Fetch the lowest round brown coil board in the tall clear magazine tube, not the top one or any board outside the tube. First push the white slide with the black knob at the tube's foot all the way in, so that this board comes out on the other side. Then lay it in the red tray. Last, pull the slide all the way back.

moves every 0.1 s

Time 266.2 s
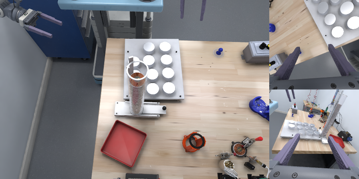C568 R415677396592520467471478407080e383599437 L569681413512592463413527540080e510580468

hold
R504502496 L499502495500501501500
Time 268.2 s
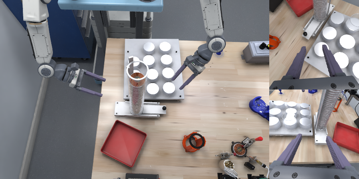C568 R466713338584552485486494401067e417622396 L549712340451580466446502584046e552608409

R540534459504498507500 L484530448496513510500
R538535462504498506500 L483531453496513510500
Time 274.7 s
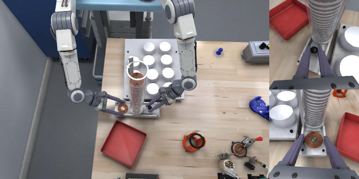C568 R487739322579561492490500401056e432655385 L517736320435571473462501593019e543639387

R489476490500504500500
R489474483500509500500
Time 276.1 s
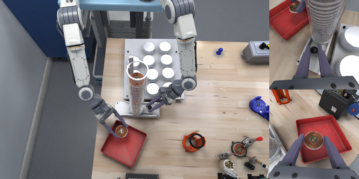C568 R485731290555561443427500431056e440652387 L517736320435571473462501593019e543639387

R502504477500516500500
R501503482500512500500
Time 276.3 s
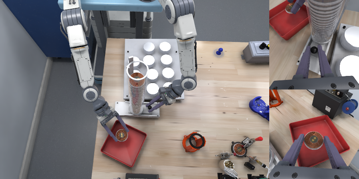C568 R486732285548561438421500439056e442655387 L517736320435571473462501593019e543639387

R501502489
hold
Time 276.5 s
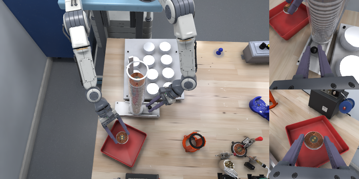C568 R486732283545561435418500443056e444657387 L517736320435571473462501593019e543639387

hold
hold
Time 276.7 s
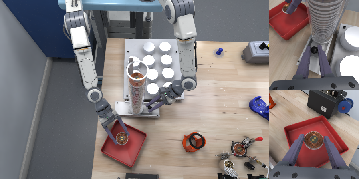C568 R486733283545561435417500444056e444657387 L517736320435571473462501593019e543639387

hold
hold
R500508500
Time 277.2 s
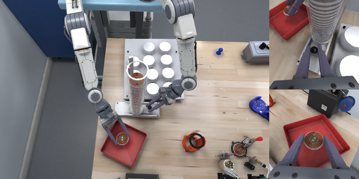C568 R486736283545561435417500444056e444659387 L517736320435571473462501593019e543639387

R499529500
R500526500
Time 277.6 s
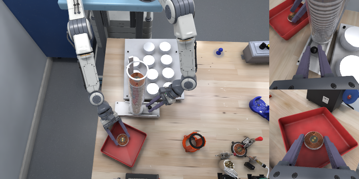C568 R486744283544561434417500444056e444667387 L517736320435571473462501593019e543639387

R500506500
hold
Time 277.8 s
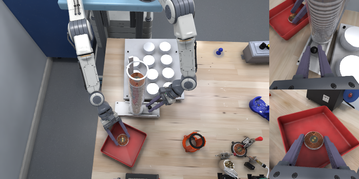C568 R486745283544561434417500444056e444669387 L517736320435571473462501593019e543639387

hold
hold
R499500500501500500510
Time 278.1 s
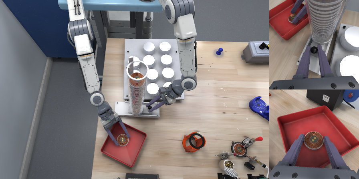C568 R486745283544561434417500444056e444669387 L517736320435571473462501593019e543639387

hold
hold
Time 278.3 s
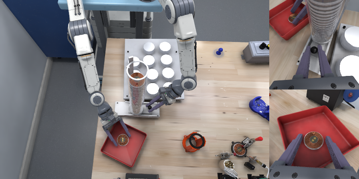C568 R486745283544561434417500444066e444669387 L517736320435571473462501593019e543639387

hold
R500499500
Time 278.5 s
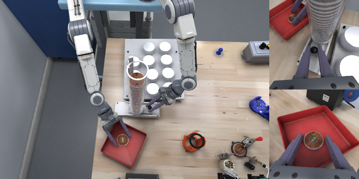C568 R486745283544561434417500444066e444669387 L517736320435571473462501593019e543639387

R499492501
R498481504500500500505
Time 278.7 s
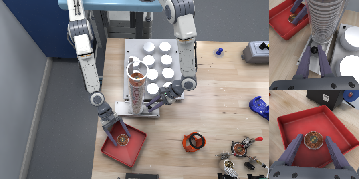C568 R486744283544561434417500444066e444669387 L517736320435571473462501593019e543639387

R494468509
R489459515500500500506
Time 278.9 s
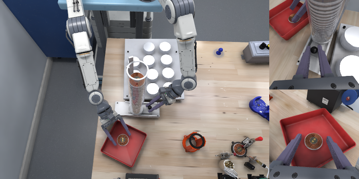C568 R485740284544561434417500444071e444662387 L517736320435571473462501593019e543639387

R485455520
R484457523500500500503
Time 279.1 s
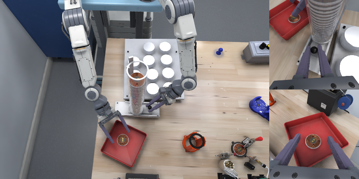C568 R483733286544561434417500445077e443651387 L517736320435571473462501593019e543639387

R486464520
R489473516
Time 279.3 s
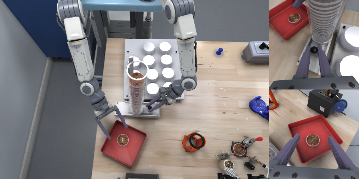C568 R481727289544561434417500445080e442642389 L517736320435571473462501593019e543639387

R494484510
R497492506
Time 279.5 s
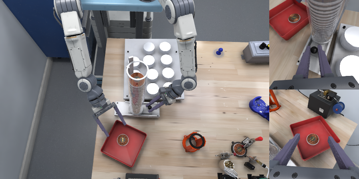C568 R480723292544561434417500445080e441637390 L517736320435571473462501593019e543639387

hold
hold
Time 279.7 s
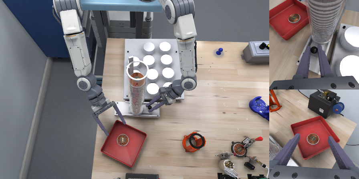C568 R479722293544561434417500445080e441636390 L517736320435571473462501593019e543639387

hold
hold
L506500500
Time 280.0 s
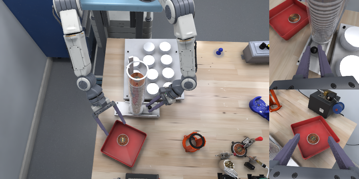C568 R479722293544561434417500444080e441636390 L517736320435571473462501593019e543639387

L516500499
L528500499
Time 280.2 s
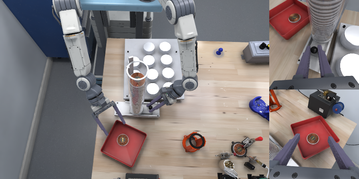C568 R479722293544561434417500445080e441636390 L519736320434570473463500593019e544640387

L537500498
R500500500 L539500498
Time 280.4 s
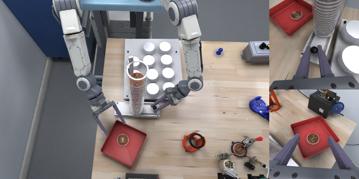C568 R479722293544561434417500444080e441636390 L525736320434570474463500593019e547642387

L539500498
L532500498
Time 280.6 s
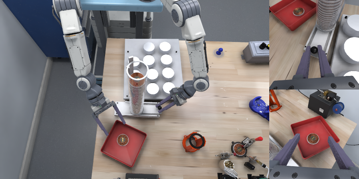C568 R479722293544561434417500444080e441636390 L531736319434570474463500593019e550644388

L524500499
L514500499
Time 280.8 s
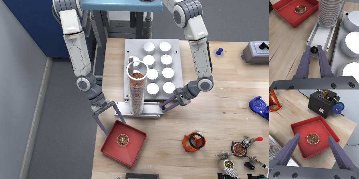C568 R479722293544561434417500444080e441636390 L535736319434570474463500593019e552646389

R500500500 L507500500
hold
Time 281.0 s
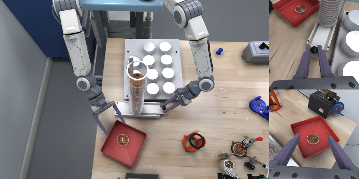C568 R479722293544561434417500444080e441636390 L535736319434570473463500593019e553647389

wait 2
L502500500
L501500500500499499521
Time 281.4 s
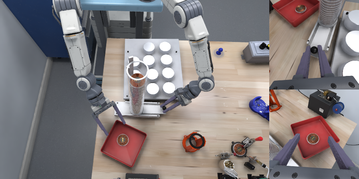C568 R479722293544561434417500444080e441636390 L535736319434570473463500593019e553647389

hold
hold
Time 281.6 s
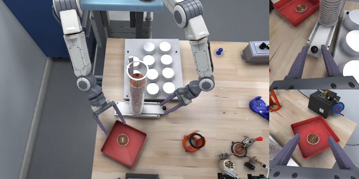C568 R479722293544561434417500444080e441636390 L536736319434570473462500593040e553646389

hold
L499499500500500500507
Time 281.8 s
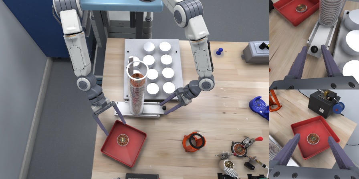C568 R479722293544561434417500444080e441636390 L536736319435571473462500592040e553646389

R500500500 L504493502
L509485504500500500514
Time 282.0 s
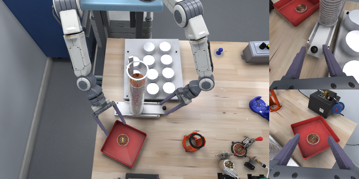C568 R479722293544561434417500444080e441636390 L536736319435571473462500592047e553646389

L518475507
L524467510500500500513
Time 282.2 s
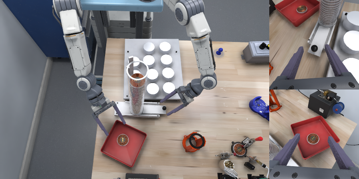C568 R479722293544561434417500444080e441636390 L538732320435571473462500592061e554643390

L526463511
R500499500 L526463511500501500506
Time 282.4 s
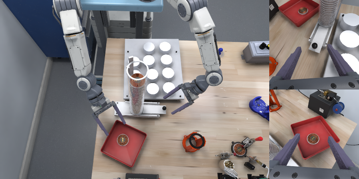C568 R479722293544561434417500444080e441636390 L541728321435571473462500592074e556639392

L522468509
L517476507
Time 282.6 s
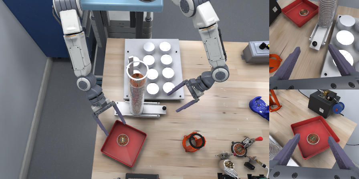C568 R479722293544561434417500444080e441636390 L546721323434571473462501593080e558636394

L510486505
hold
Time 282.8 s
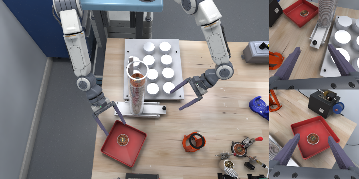C568 R479722293544561434417500444080e441636390 L549718324434571473463501593080e558635395

L502497501
hold
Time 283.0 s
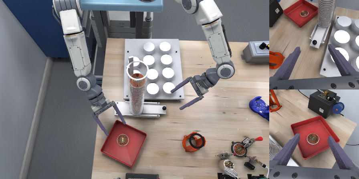C568 R479722293544561434417500444080e441636390 L549717324434571473463501593080e559634395

hold
hold
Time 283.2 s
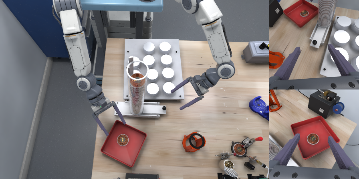C568 R479722293544561434417500444080e441636390 L549717324434571473463500593080e559634396

hold
hold
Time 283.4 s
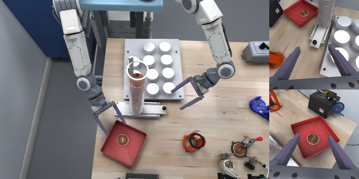C568 R479722293544561434417500444080e441636390 L549717324434571473463500593080e559634396

hold
hold
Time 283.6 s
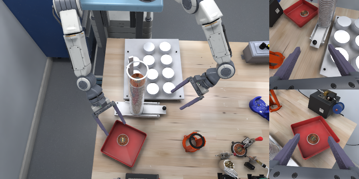C568 R479722293544561434417500444080e441636390 L549717324434571473463500593080e559634396

hold
hold
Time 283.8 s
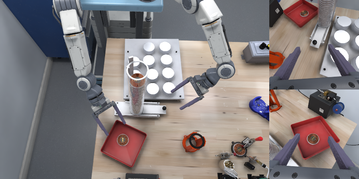C568 R479722293544561434417500444080e441636390 L549717324434571473463500593080e559634396

done
